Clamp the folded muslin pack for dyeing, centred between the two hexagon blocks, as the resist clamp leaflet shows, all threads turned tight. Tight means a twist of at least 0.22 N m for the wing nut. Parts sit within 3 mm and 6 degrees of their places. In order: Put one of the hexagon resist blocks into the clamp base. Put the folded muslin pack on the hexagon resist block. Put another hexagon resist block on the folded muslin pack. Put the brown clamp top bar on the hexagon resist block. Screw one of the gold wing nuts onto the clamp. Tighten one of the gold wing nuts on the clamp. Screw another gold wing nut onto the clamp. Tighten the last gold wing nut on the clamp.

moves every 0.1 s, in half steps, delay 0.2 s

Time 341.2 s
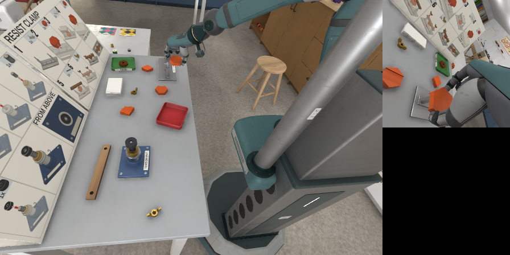C549 R491604438499596527406490533029t516515624i515573625m506545563e580514373

R462538591495508491500
R473566564494506494500
R485584539497504497500
R494580520
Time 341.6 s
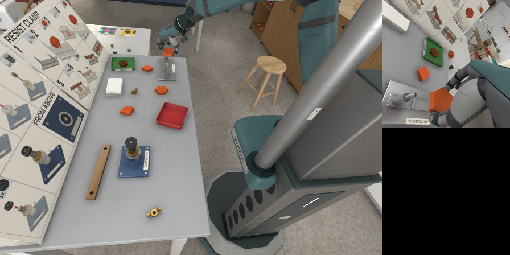C549 R483610457508597522408499539029t514515624i515573625m506545563e567523387

R498560507
R501532499
R501510499
hold
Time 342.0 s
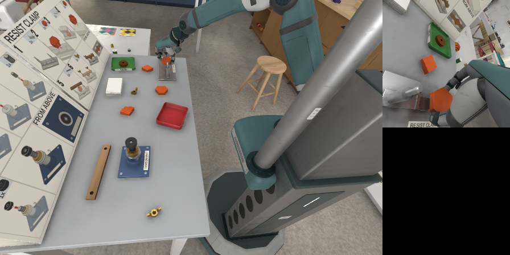C549 R481624460510597520409500541029t514515624i515573625m506545563e562528391

Rt502511499
hold
R500502497
R502504496
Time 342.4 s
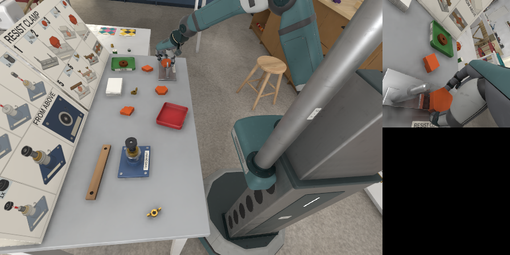C549 R481625460509597521409500540029t515515624i515573625m506545563e562528391

R502508496
R501510499
R500512500
R500512500
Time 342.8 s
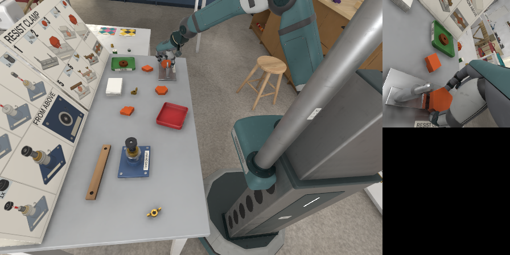C549 R481626459509597521409500540029t515515624i515573625m506545563e562528391

R500512500
R500510500
R500508500
R500506500
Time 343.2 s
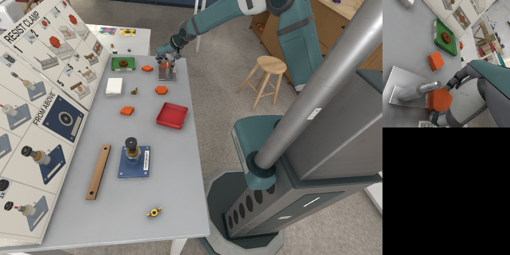C549 R481629460509597521409500540029t515515624i515573625m506545563e561529392

hold
R500500500
hold
hold
hold
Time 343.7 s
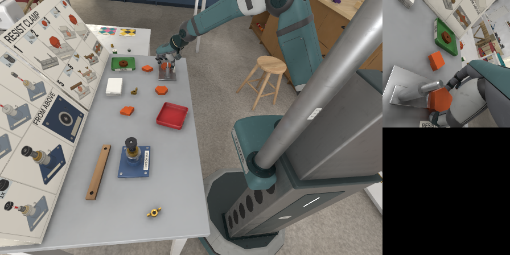C549 R481629460509597521409500540029t515515624i515573625m506545563e561529392

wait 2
Rt501511499i501490499
Rt500505500i500495500
Rt500499500i500501500
Rt500498500i500502500
R501502501t500496500i500504500
Rt500495500i500508500m500499503
Rt500497500m500499507
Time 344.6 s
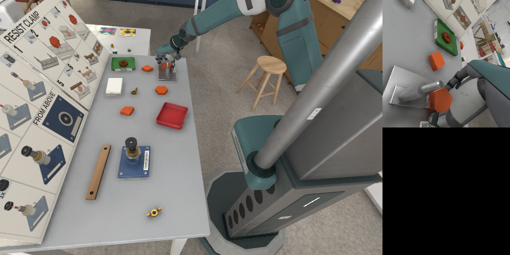C549 R481629459509597521409500540033t514512624i515575626m506545563e561529392

Rt501500500m500498507
Rt501502500m500500506
Rm500500505
Rm500501504
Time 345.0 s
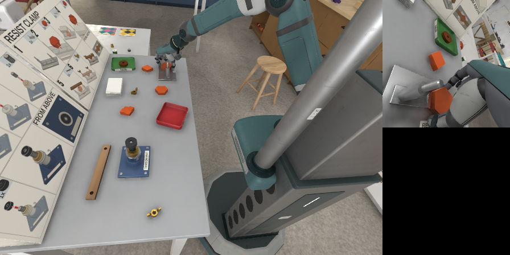C549 R481629460509597521409500540038t515510624i515582625m506543570e561529392

hold
hold
R499470499
R496440496501498501500t500494500i500506500
R486418486507494504500t500492500i500508500
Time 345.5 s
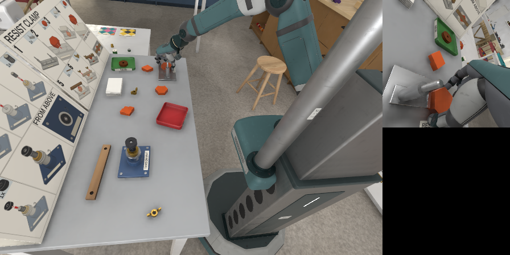C549 R481629460509597521409500540037t515511624i515582625m506544574e562529391

R474414473510490507500
R456430457514484512500
R442454442518480516500
R431478433519478517500
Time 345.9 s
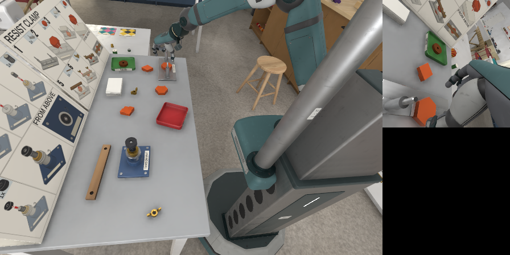C549 R477612456504596526407494535048t515504624i515590625m506544574e566523385

R427494432518476516500
R423502427515474510500
R418504426513474505500
R417500424507476496500
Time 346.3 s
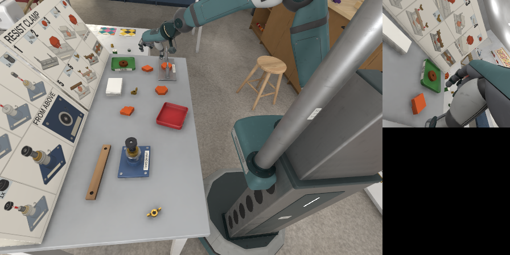C549 R462608443488592539404480518049t515503624i515590625m506544574e563523380

R415500426502476487500
R415506426499476482500
R418518429498478477500
R429542440498482477500
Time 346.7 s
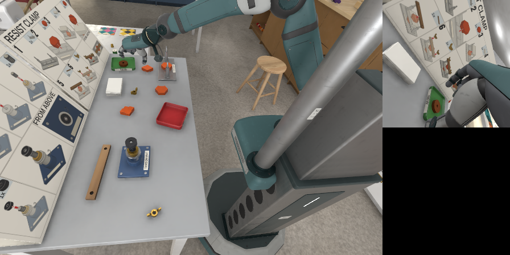C549 R445608429486591540401485500049t515503624i515590625m506544574e553529378

R446564452498486483500
R468570470499492490500
R488558487500496497500
R499532496
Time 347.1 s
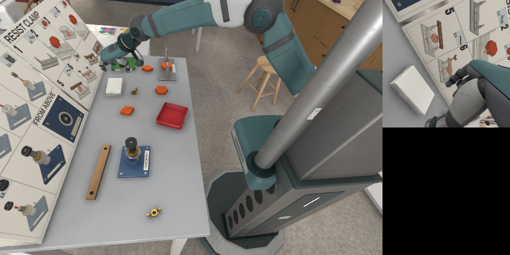C549 R432618417495593537401500488049t515503624i515590625m506544574e541540378

R500512497
hold
hold
hold
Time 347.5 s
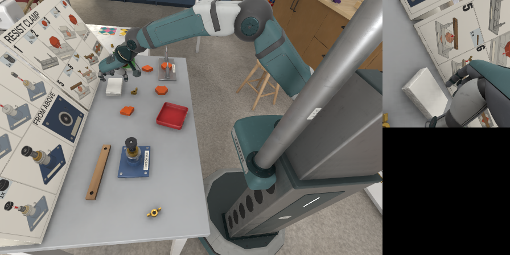C549 R431624417495593537401500487049t515503624i515590625m506544574e540541378

R499502499
R497506494
R496508493500498500500
R496510493
R496510496
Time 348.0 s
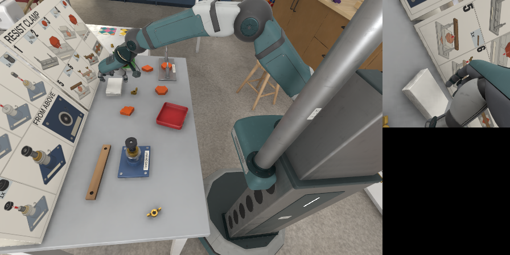C549 R431625416495593537401500486049t515503624i515590625m506544574e539542377

R496510496
R497508494
R500510497
R500512500
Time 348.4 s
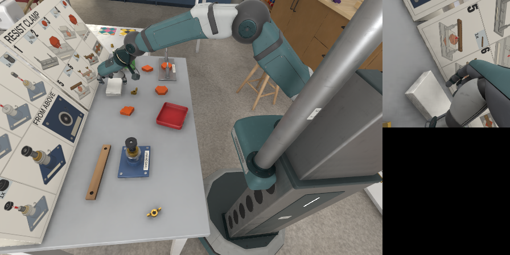C549 R430627415495593537401500486049t515503624i515590625m506544574e538543377

R500512500
R500510500t500506500i500496500
R501510499
R500508500t500506500i500496500
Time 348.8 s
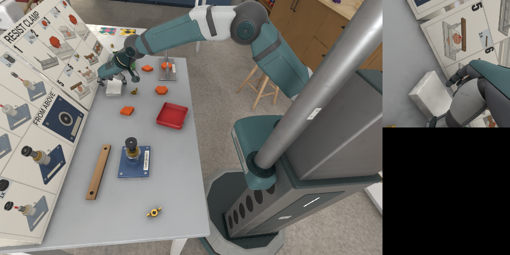C549 R430629415494593537401500486049t515504624i515590625m506544574e538544377

R500504500t500505500i500495500
Rt500504500
Rt500504500i500495500
Rt500503500i500495500
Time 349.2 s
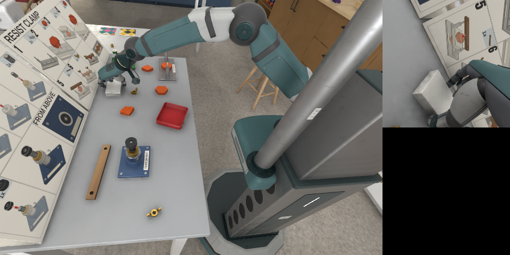C549 R430631415495593537401500486039t515510624i515584625m506544574e537544378

Rt500501500i500498500
Rt500505500i500495500m500500499
R504488499t500509499i501491499m500500497
R516464496501500501500t501510499i501490499
R538448491503500506500t501512499i501489499m500500497
R571450485503500509500i501489499m500500497
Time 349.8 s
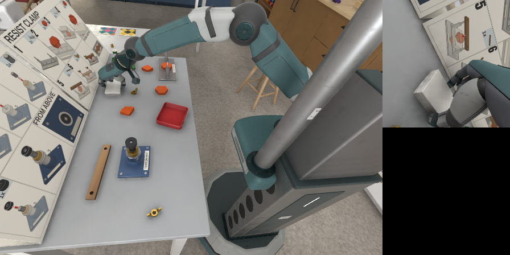C549 R430629414494593537401500486035t515512624i515581625m506544572e539542377

R595464478504502510500m500500497
R605478477504502513500m500500497
R600490480503502511500
R581498484503502509500m500500497
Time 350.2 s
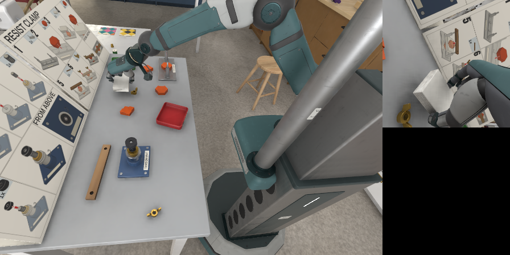C549 R445620411488591540401493486035t515513624i515581625m506544568e554526373

R554500490
R527502496m500500497
R507502502500500500500
hold
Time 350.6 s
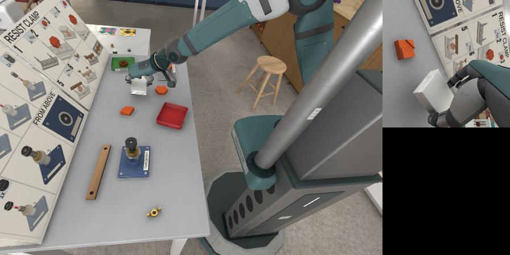C549 R460619408483589542402487487035t515513624i515581625m506544565e563520370

R500498500m500501499
B503500500
B511500500
B524500500
